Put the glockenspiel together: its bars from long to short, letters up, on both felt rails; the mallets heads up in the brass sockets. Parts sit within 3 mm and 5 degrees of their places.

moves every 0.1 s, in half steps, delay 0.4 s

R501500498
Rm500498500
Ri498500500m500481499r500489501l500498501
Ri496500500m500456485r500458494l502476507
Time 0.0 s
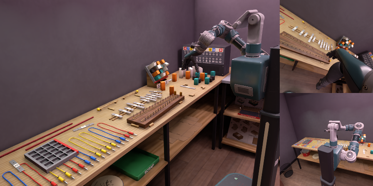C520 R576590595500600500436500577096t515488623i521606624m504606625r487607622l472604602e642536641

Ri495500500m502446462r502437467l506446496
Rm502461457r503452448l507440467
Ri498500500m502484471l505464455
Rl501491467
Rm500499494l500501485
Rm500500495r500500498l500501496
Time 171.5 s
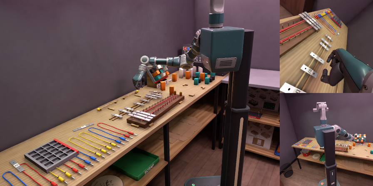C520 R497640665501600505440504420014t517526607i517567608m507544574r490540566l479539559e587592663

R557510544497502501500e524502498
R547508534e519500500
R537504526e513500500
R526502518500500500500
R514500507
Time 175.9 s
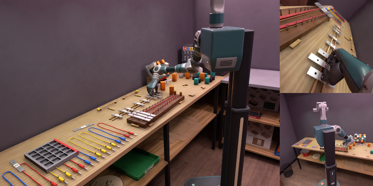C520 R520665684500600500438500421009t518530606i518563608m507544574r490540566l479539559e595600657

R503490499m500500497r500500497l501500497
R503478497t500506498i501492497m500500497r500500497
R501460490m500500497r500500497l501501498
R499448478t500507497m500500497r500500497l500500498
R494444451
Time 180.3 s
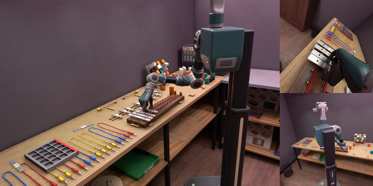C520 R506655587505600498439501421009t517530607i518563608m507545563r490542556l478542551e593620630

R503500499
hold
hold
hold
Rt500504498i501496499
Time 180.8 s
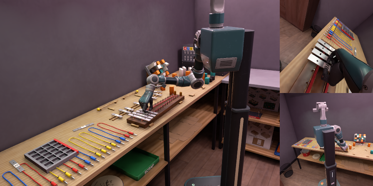C520 R506657587504600498439501421009t517530607i518563608m507545563r490542556l478542551e594620630

R504498501t500501500i500499500
Rt500499500i500501500
Rt500498500i500502499
Rt500497500i500503500
Rt500498500m500499503r500499502l500499501
Rt500498500i500503500m500499507l501497503
R499492496t499496500i499505500m500498507r500499506l501498505
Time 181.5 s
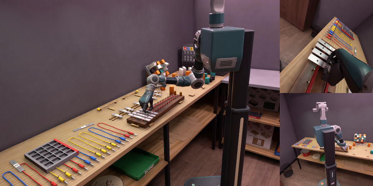C520 R506656588505600498439501421010t517530607i518563608m507545563r490542556l478542551e594620630

R500482494m500500506r500499504
R499468496i499503500m500500505l500500502
R501460498r500500502l500500502
R503464499l501499502
R503476499r500500502l500500502
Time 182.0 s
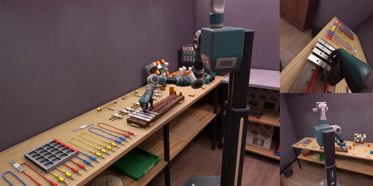C520 R506655587505600498439501421016t517525607i517569608m507543570r490541561l479539555e593620630

R501488498r500500502l500500502
R501494498r500500502
hold
hold
hold
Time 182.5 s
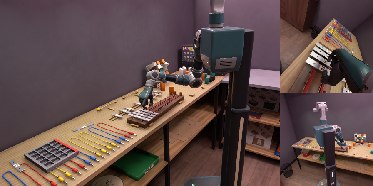C520 R506648587504600498439501421019t516524607i517570608m507543574r490540564l479539558e592619632

B505505505
B514514513
B525525523
B534534531
B541541537
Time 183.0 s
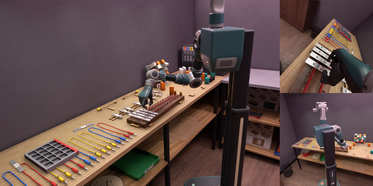C520 R505647587504600498439501421019t516524607i517570608m507543574r490540565l479539559e591619632

B544545540
B544546540
B541544539
B537538535
B530531529
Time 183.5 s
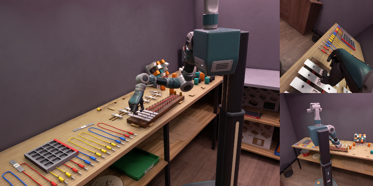C520 R485648555505600498448501414019t516524607i517570608m507543574r490540565l479539559e566619610

B522522520
B512512511
B506505505
B510505507
B521512515
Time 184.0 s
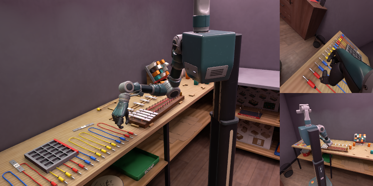C520 R469648520505600499459501409019t516524607i517570608m507543574r490540565l479539559e543619585

B534520525
B544527532
B551531537
B554533539
B553533538
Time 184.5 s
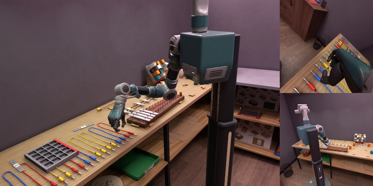C520 R463647509505600499463500407019t516524607i517570608m507543574r490540565l479539559e533619575

R504500501 B549531536
B542527531
B534521526
B524515518
B513507510
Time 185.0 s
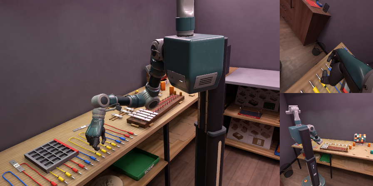C520 R443648468505600500476501403019t516524607i517570608m507543574r490540565l479539559e504619544

B506503504
B510502506
B521506514
B534510523
B544515530
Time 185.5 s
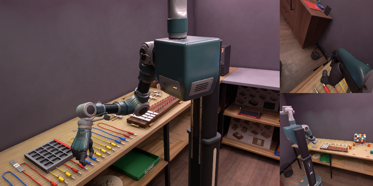C520 R437648450505600500481501402019t516524607i517570608m507543574r490540565l479539559e493619530

B551517534
B554518536
B554518537
B552518536
B547516533
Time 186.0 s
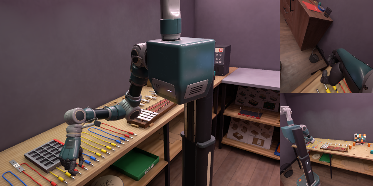C520 R426648428505600500490501401019t516524607i517570608m507543574r490540565l479539559e475619511

B541514529
B533511523
B523507516
B512503508
hold
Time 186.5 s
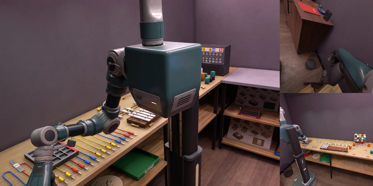C520 R414648392505600501502501400019t516524607i517570608m507543574r490540565l479539559e453619482

hold
hold
hold
hold
hold
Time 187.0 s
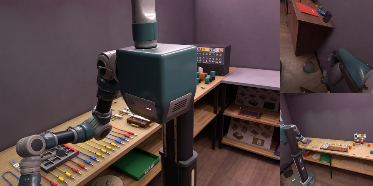C520 R412648384505600501505501400019t516524607i517570608m507543574r490540565l479539559e448619474

hold
hold
R502496507500502500500
R500492517500506500500
R500492534500514500500
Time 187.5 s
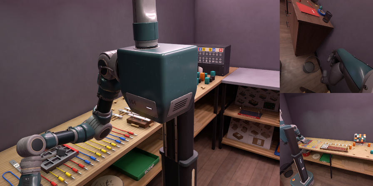C520 R412648384505600501505501400019t516524607i517570608m507543574r490540565l479539559e448619474

R500492549502520501500
R499496568502526501500
R497498584501532503500
R497500597502536501500e571484568
R496500600502538501500e580482561
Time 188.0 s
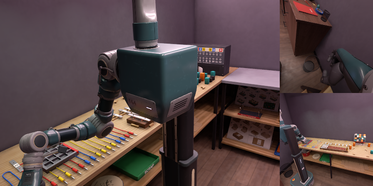C520 R411646390505600501496501400019t516524607i517570608m507543574r490540565l479539559e451618479

R496502600502540501500
R497504603502540501500
R497504603502540501500
R495504602502540501500
R495504602502540501500
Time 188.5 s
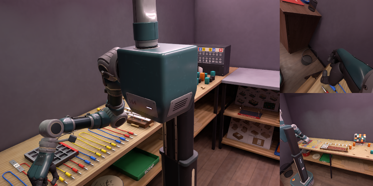C520 R410646414505600500465502406019t516524607i517570608m507543574r490540566l479539559e469613496

R495506602502540501500e577480511
R496506600504540501500e573484503
R496506600504540501500e565484498
R496506600502540501500
R495508602502540501500
